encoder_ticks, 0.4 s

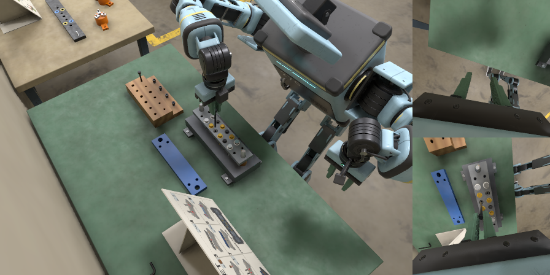R joints 155 20 -100 92 -59 92 -15, 479 -65 213, -1 -1 -100, -99 10 0, 10. L joints 145 73 -85 126 112 -108 57, 371 333 173, 0 1 -100, 0 -100 -1, 42. Torso joints 341. Base. Camera 917 437 1028, -35 -44 -82, -76 65 -3
3811,2281,913,3093,1380,3098,1877,10,3698,2874,1085,3485,3326,820,2700,42,341,0,0,2048

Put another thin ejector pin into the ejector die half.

3796,2285,907,3111,1365,3079,1886,0,3698,2874,1085,3485,3326,820,2700,42,341,0,0,2048
